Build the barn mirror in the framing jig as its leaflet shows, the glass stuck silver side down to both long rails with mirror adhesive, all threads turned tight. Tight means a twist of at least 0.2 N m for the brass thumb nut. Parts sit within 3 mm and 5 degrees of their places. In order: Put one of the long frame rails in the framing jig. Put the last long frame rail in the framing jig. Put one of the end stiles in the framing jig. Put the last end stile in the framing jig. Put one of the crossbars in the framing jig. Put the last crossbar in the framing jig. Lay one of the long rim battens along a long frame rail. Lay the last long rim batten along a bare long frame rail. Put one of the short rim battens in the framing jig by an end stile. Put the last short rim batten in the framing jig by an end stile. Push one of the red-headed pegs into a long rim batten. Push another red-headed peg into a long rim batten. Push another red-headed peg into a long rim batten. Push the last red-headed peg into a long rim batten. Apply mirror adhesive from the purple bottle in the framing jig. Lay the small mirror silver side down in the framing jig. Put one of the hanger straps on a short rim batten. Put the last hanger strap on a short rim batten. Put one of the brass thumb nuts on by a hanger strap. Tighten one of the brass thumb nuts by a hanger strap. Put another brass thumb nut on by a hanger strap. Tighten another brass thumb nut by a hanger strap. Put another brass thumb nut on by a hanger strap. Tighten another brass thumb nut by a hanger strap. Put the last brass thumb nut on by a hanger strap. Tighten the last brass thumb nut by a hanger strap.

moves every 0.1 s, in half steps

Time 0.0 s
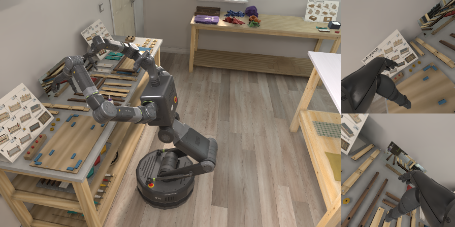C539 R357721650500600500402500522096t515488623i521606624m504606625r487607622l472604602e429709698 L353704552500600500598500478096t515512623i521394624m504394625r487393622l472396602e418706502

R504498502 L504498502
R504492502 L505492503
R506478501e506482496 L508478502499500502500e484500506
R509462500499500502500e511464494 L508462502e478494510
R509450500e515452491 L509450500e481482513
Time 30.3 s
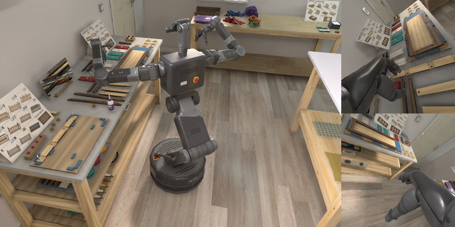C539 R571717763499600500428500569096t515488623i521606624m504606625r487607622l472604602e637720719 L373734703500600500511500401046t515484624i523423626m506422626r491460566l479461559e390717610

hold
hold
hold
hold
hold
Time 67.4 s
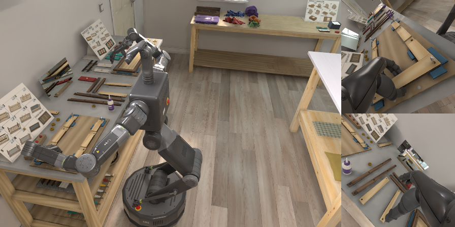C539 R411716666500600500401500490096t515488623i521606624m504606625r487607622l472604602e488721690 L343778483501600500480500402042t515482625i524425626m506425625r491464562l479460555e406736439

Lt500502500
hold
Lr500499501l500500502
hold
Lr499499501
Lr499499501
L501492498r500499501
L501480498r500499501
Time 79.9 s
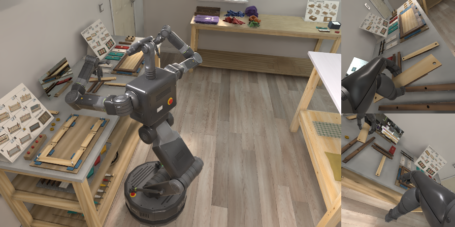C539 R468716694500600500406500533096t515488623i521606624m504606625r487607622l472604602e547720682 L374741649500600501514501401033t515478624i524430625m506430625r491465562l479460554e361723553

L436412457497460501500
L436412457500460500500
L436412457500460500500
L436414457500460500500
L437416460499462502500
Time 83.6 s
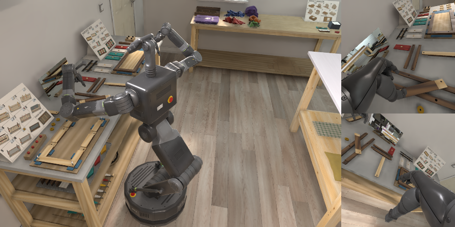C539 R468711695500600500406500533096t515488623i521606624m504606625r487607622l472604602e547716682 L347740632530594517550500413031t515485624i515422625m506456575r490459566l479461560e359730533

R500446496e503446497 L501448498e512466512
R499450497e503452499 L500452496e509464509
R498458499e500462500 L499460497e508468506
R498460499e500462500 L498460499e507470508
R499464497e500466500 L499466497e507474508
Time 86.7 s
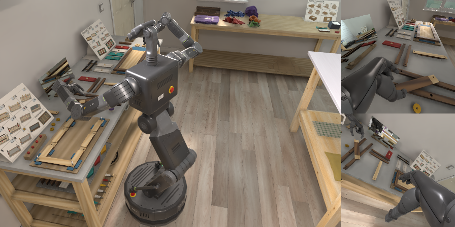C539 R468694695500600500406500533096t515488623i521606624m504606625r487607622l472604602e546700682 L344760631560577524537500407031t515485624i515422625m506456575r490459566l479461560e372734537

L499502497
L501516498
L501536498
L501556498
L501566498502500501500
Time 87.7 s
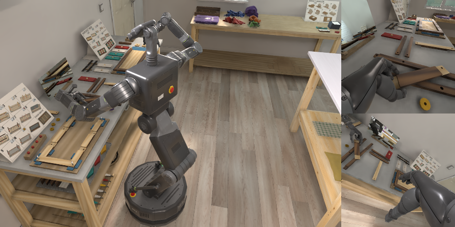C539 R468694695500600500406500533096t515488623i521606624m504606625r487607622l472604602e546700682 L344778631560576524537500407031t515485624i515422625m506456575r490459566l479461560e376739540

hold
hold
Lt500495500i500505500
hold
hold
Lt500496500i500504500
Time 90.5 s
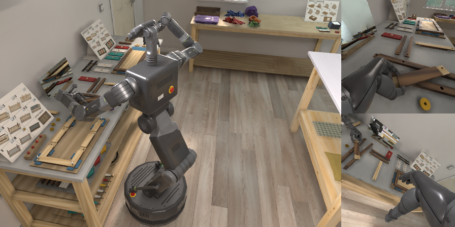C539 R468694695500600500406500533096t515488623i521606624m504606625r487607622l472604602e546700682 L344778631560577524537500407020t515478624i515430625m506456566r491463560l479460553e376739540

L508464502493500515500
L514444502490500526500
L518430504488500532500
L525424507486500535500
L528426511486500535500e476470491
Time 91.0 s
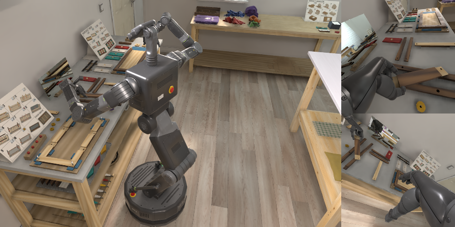C539 R468694695500600500406500533096t515488623i521606624m504606625r487607622l472604602e546700682 L348764632540590516538500407020t515478624i515430625m506456566r491463560l479460553e373736534

L533432511486500535500e478468501
L538432513486500535500
L543436516486500535500
L545440516484500535500
L552444517483502536500
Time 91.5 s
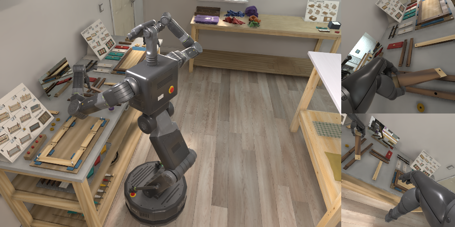C539 R468694695500600500406500533096t515488623i521606624m504606625r487607622l472604602e546700682 L357748636509600504538500407020t515478624i515430625m506456566r491463560l479460553e369728538

L555448519485502537500
L559454520486500535500
L560458523486500535500
L563462525486500535500
L566466524486500535500
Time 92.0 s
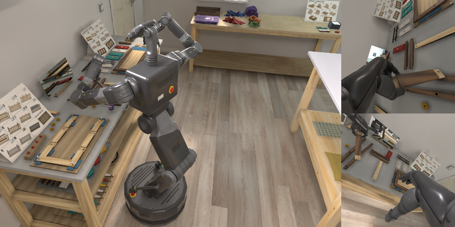C539 R468694695500600500406500533096t515488623i521606624m504606625r487607622l472604602e546699682 L371736642475596490538500407020t515478624i515430625m506456566r491463560l479460553e370720554

L568468525484500535500e516444576
L568472525484502535500e520436575
L566476524486506535500e529448571
L562480522489512533500e533464562
L538488526491520524500
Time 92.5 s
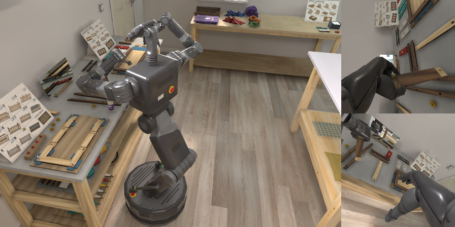C539 R468694695500600500406500533096t515488623i521606624m504606625r487607622l472604602e546699682 L387730648446582481533500406020t515478624i515430625m506456566r491463560l479460553e376707572

L509494533494526517500
L480500533498528508500
L463504532499528502500
L455506532501526498500
L456504533503526499500
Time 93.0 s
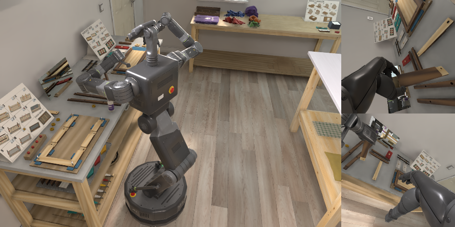C539 R468694694500600500406500533096t515488623i521606624m504606625r487607622l472604602e546699682 L383730658436577493510499401020t515478624i515430625m506456566r491463560l479460553e375705571

L458504534503526499500
L458504534501526498500
L458504534500526500500
L459504532500526500500
L467504524503522499500e494496493
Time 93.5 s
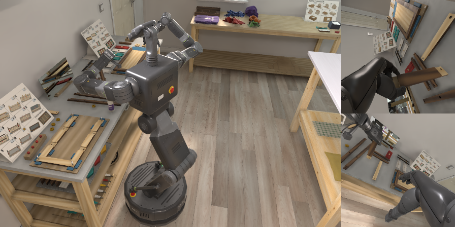C539 R468694695500600500406500533096t515488623i521606624m504606625r487607622l472604602e546699682 L372731668436577507487499401020t515478624i515430625m506456566r491463560l479460553e372705568

L475502517503516499500e495494496
L488500508
L496498500
hold
hold
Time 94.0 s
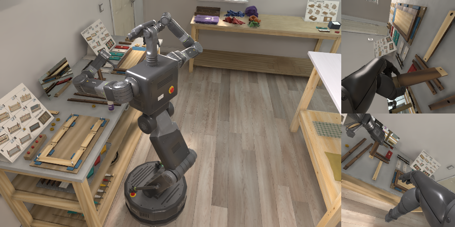C539 R468694695500600500406500533096t515488623i521606624m504606625r487607622l472604602e546699682 L369732671437577513480500402020t515478624i515430625m506456566r491463560l479460553e372704567

L493502497
L483508499
L473516501
L471518502502500501500
L478518501
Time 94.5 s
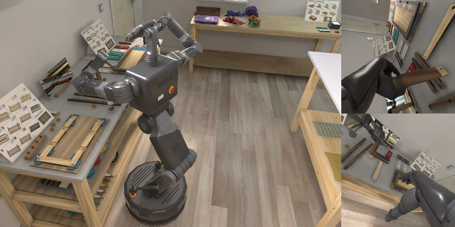C539 R468694695500600500406500533096t515488623i521606624m504606625r487607622l472604602e546699682 L364735672437577513480500402020t515478624i515430625m506456566r491463560l479460553e372706566

L494514499
L513508495
L526502492
L533500491
L535500490
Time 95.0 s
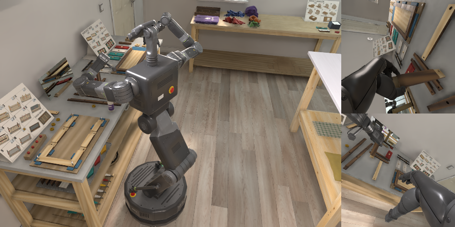C539 R468694695500600500406500533096t515488623i521606624m504606625r487607622l472604602e546699682 L366737672437576513480501402020t515478624i515430625m506456566r491463560l479460553e372708566

L541502488
L543504489r499501500
L535504490
L527504490r499501500
L514504493
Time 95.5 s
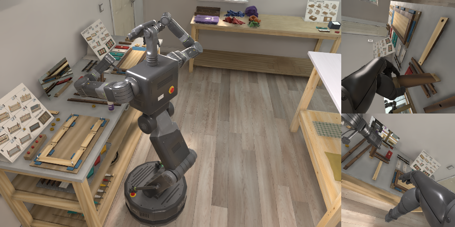C539 R468694695500600500406500533096t515488623i521606624m504606625r487607622l472604602e546699682 L376738670436576514480501402020t514478624i515430625m506456566r490464560l479460553e373710567

hold
hold
Lr501499500
hold
hold
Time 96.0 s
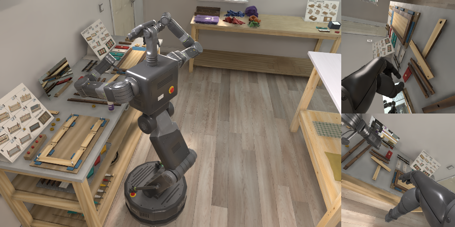C539 R468694695500600500406500533096t515488623i521606624m504606625r487607622l472604602e546699682 L376739669437577513480500402002t516466622i517441623m506456566r490463560l479460553e373710567

hold
hold
hold
hold
hold
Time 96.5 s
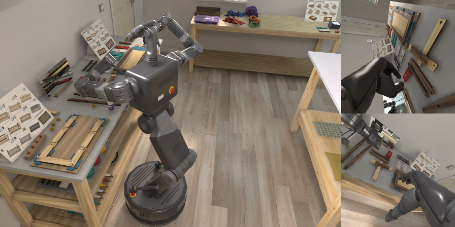C539 R468694695500600500406500533096t515488623i521606624m504606625r487607622l472604602e546699682 L376739669437577513480500402002t516466622i517441623m506456566r491463560l479460553e373710567

hold
hold
hold
L491500487503496495500t499510502i498489502m500500506r499497506l500500507
L479500475503490488500t499516502i498483502l499499505
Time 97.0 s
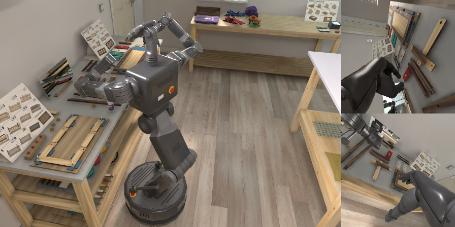C539 R468694695500600500406500533096t515488623i521606624m504606625r487607622l472604602e546699682 L376739669438577513481501402006t516468623i516438623m506457567r490463562l479461554e373710566

L462502458507482481500t499516502i499483502m500500504l500500505
L455504450506478477500m500500502r500499501l500500502
L448506445507476475500t500505500m500500503
L449504448508476473500
L448504445508476473500l500501500
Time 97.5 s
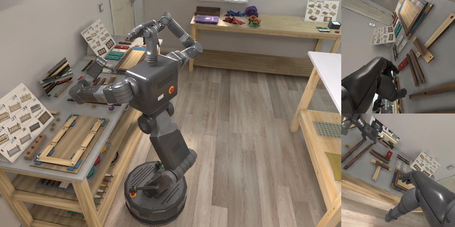C539 R468694694500600500406500533096t515488623i521606624m504606625r487607622l472604602e546699682 L365741657453588508501509400030t515484624i515422625m506457574r490460566l479460559e368715554

L450506446507476475500
L450506446507476475500e485508451
L448506445508474473500
L446504444508474473500
L448506445507476475500
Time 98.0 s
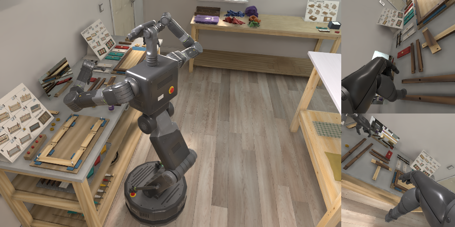C539 R468694695500600500406500533096t515488623i521606624m504606625r487607622l472604602e546699682 L352743643475597506526513404031t515485624i515422625m506457574r490460566l478461559e364718540

L448506445507476475500
L448508445508476473500
L448506445508476473500
L449508444507476475500
L449506444507476475500
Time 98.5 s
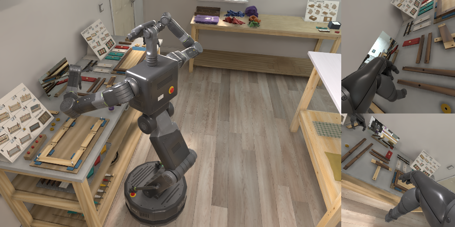C539 R468694695500600500406500533096t515488623i521606624m504606625r487607622l472604602e546699682 L339745629497599510550510414031t515485624i515422625m506457574r490460566l478461559e363720528

L450508446507476475500
L448506445507476475500e499496460
L449508444507476475500
L457506454507480479500
L473506468505486485500
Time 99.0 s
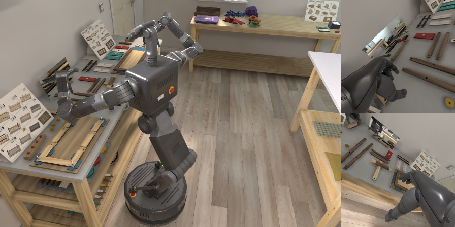C539 R468694695500600500406500533096t515488623i521606624m504606625r487607622l472604602e546700682 L328747617515597517567503425031t515485624i515422625m506457574r490460566l478461559e363721518

L484500482
L494498493501498498500
L501498498
hold
hold
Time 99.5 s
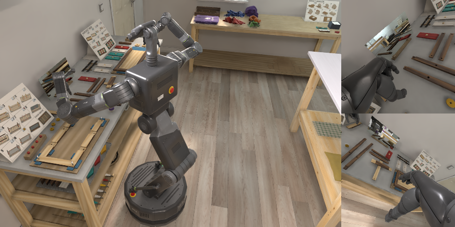C539 R468694695500600500406500533096t515488623i521606624m504606625r487607622l472604602e546700682 L325748614519596519570501429031t515485624i515422625m506457574r490460566l478461559e363721517

B500497501
B500493502
B500488504
B501482506
B501477508
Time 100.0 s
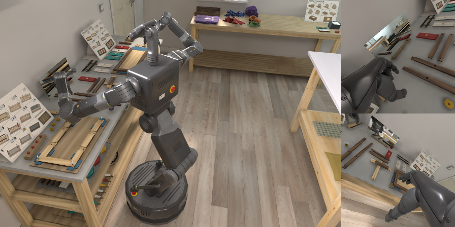C539 R468694697500600500405500533096t515488623i521606624m504606625r487607622l472604602e548699687 L326748615519596520571501429031t515485624i515422625m506457574r490460566l478461559e367721519

B501472510
B501467512
B502463513
B502459514
B502455516
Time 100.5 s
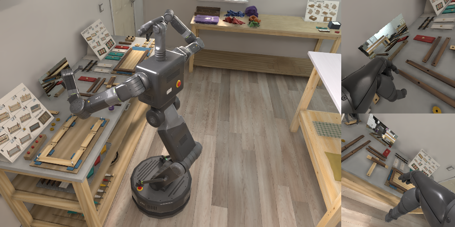C539 R473694712500600500404500528096t515488623i521606624m504606625r487607622l472604602e552699705 L335748624518596521574501433031t515485624i515422625m506457574r490460566l478461559e379721530

B502450518
B502448519
B503444520
B503442520
B503438521
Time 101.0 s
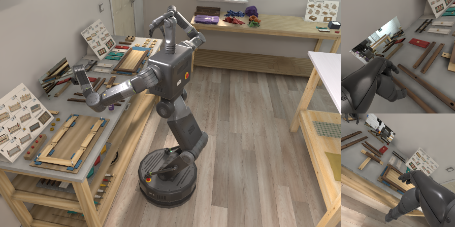C539 R478694733500600500402500522096t515488623i521606624m504606625r487607622l472604602e558699734 L346748636516596522578501437031t515485624i515422625m506457574r490460566l478461559e397721547

B503437522
B503436523
B503434523
B503433523
B504432524
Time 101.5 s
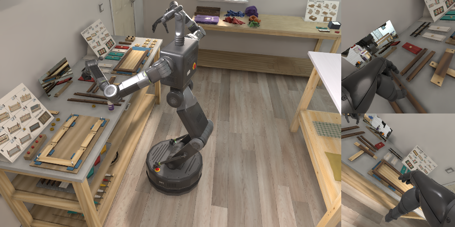C539 R483694764500600500401500513096t515488623i521606624m504606625r487607622l472604602e562699769 L360748656514596523583501445031t515485624i515422625m506457574r490460566l478461559e418721569

B504434524
B503434523
B503434523
B503436522
B503437522
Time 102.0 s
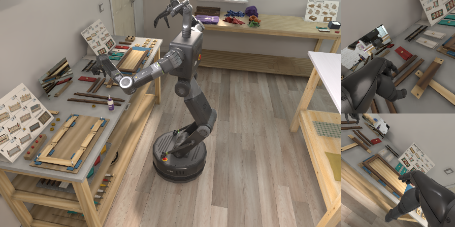C539 R485694794500600500400500504096t515488623i521606624m504606625r487607622l472604602e563699805 L372748676512596524588501452031t515485624i515422625m506457574r490460566l478461559e436721594

B503440521
B503442521
B503444520
B502448518
B502451517
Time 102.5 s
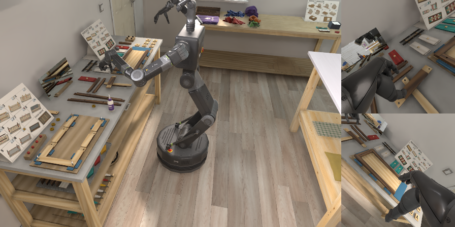C539 R484694818500600500400500498096t515488623i521606624m504606625r487607622l472604602e562699837 L379748692511596525591501458031t515485624i515422625m506457574r490460566l478461559e451721616

B502456516
B502459514
B501464512
B501468511
B501473510
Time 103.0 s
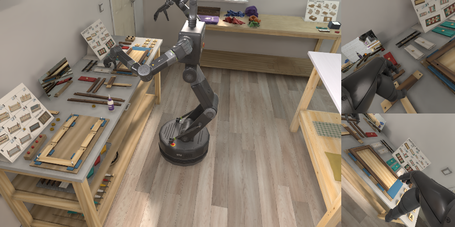C539 R483694836500600500400500492096t515488623i521606624m504606625r487607622l472604602e560699858 L385748705509596525593501463031t515485624i515422625m506457574r490460566l478461559e460721632

B501478508
B501483506
B501488504
B500493502
hold
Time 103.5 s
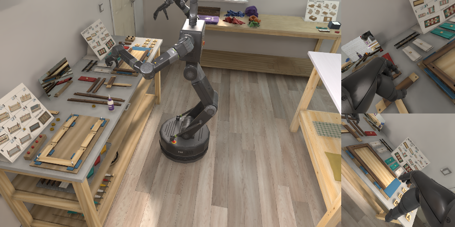C539 R482694845500600500401500490096t515488623i521606624m504606625r487607622l472604602e558699867 L387748711509596525594501465031t515485624i515422625m506457574r490460566l478461559e463721639

hold
hold
hold
hold
L497500483505494498500
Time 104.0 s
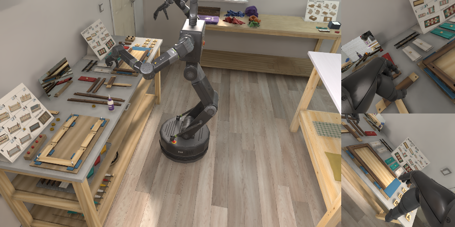C539 R482694844500600500401500490096t515488623i521606624m504606625r487607622l472604602e558700867 L387748711509596526594501465031t515485624i515422625m506457574r490460566l478461559e463721639

L491502463512488499500
L485506442519482498500
L480508429524478496500
L479510420525474494500
L479512422525474494500
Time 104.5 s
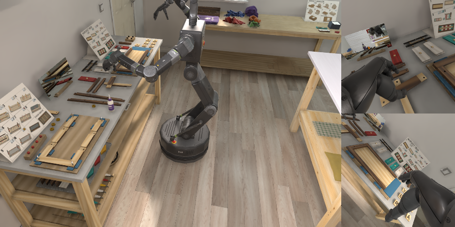C539 R482694844500600500401500490096t515488623i521606624m504606625r487607622l472604602e558700867 L383750697506590543598502482031t515485624i515422625m506457574r490460566l478461559e469723632

L482526430524476496500
L483542437521480497500
L490546460514488498500
R501498498 L495538482505494498500
L499524497
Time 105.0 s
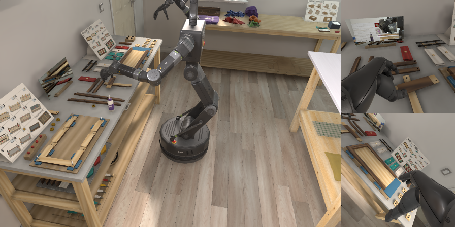C539 R482694844500600500401500490096t515488623i521606624m504606625r487607622l472604602e558699867 L379758685502582557600500496031t515485624i515422625m506457574r490460566l478461559e475727628

hold
hold
hold
L503498499
hold
Le500488491
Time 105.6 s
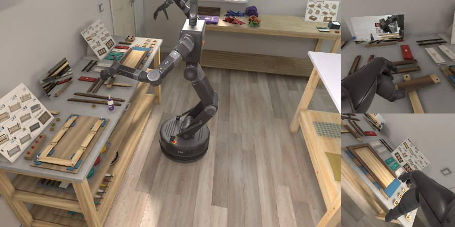C539 R482694844500600500401500490096t515488623i521606624m504606625r487607622l472604602e558699867 L379760685502583556600500497031t515485624i515422625m506457574r490460566l478461559e475728628

L500498500e497472483
Le494462480
Le496460480
Le495460482
Le493460486
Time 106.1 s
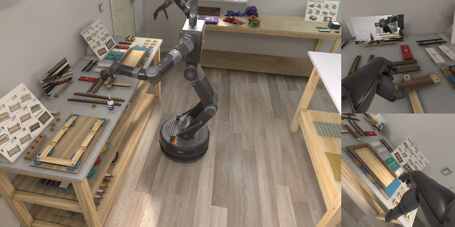C539 R482694844500600500400500490096t515488623i521606624m504606625r487607622l472604602e558699867 L379760685502583556600500497031t515485624i515422625m506457574r490460566l478461559e474719624

Le492462490
Le493462490
Le493462492
Le494464493
Le494464495
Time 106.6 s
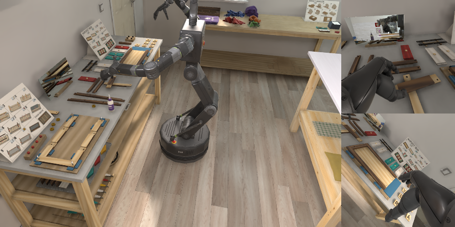C539 R482694844500600500401500490096t515488623i521606624m504606625r487607622l472604602e558699867 L379760685502583556600500497031t515485624i515422625m506457574r490460566l478461559e471709622

Le493464497
L501498498
Le498486499
hold
hold
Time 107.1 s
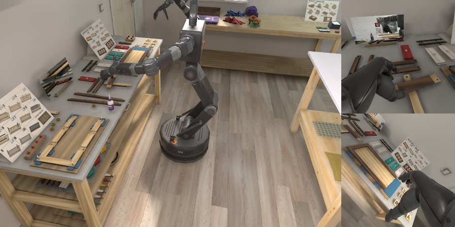C539 R482694844500600500400500490096t515488623i521606624m504606625r487607622l472604602e558699867 L379760685502583556600500497031t515485624i515422625m506457574r490460566l478461559e470703621

hold
L503502499
L503516499
L503534499502500501500
L503554499
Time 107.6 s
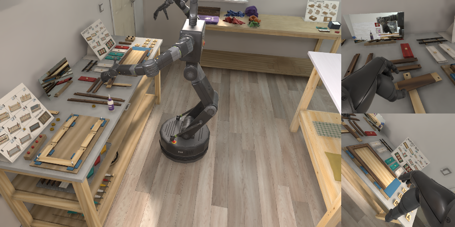C539 R482694844500600500401500490096t515488623i521606624m504606625r487607622l472604602e558699867 L379765685502582557600500497031t515485624i515422625m506457574r490460566l478461559e470705622

L502564496
L501554498
L501538498499498502500
L502522501
L502514501
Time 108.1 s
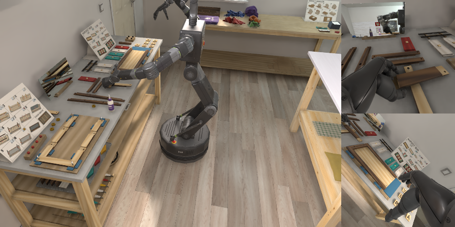C539 R482694844500600500401500490096t515488623i521606624m504606625r487607622l472604602e558699867 L379777685501582557600501497031t515485624i515422625m506457574r490460566l478461559e470712625

L501506498
hold
hold
hold
Lt500495500i500505500
hold
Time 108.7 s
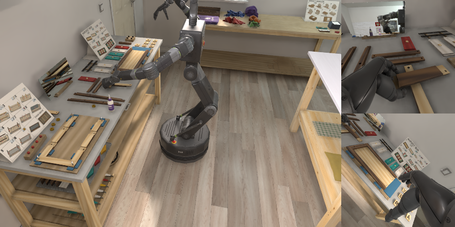C539 R482694844500600500401500490096t515488623i521606624m504606625r487607622l472604602e558699867 L379777684501583556600501497029t515484624i515423626m506457574r490460566l478461559e470712625

Lt500495500i500505500
Lt500496500i500505500
Lt500496500i500505500
Lt500499500i500505500
Lt500497499i500504499
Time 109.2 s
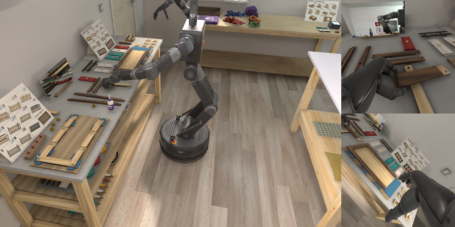C539 R482694844500600500401500490096t515488623i521606624m504606625r487607622l472604602e558699867 L379777684501583556600501497022t515480625i515429626m506457574r490460566l478461559e470712625

Lt501492498i501508498m500500498r500499498l501499498
Lt501488497i501510497m500500497r500500497
Lm500500497r500500497l501499497
Lt500488498i501511498m500500497r500500497
Lm500500497r500500497l500500498
Lm500500497r500500497l500500498
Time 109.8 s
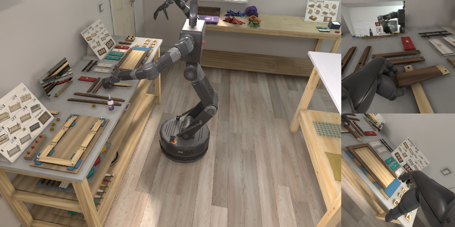C539 R482694844500600500401500490096t515488623i521606624m504606625r487607622l472604602e558699867 L379777684501583556600501497020t515478624i515430625m507456570r490460562l479460556e470712625

hold
Lm500500497r500499497l500499498
hold
Lm500500497r500499498l500499498
L502498501
Lm500499498r500499498l500499498
L502500501
